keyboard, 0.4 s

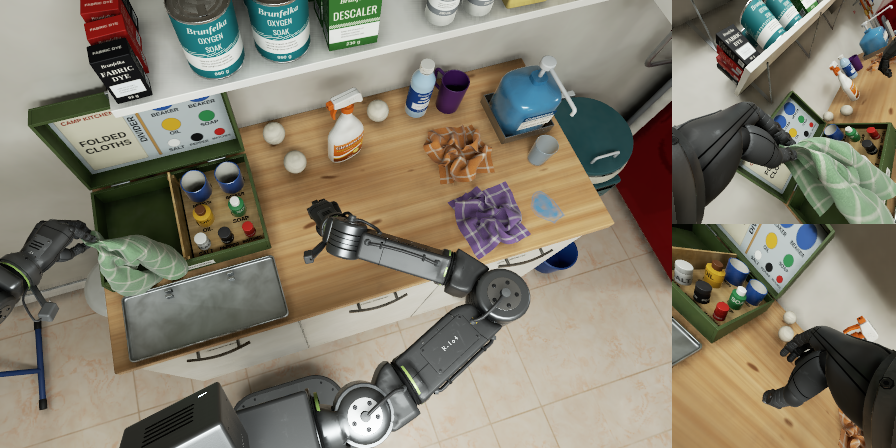R -28 995 384, -2 100 3, -42 -4 91, 53, tips 13 7 105, 18 72 106, 3 72 105, -11 73 102, -24 74 92. L -445 791 280, 14 92 36, -33 39 -86, 0, tips 12 -30 105, 18 -43 106, 5 -42 107, -11 -38 102, -23 -40 92. Base. Camera 2077, 1 93 37, 100 -1 0

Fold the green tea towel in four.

L> d8 r23 s16 i2 e5
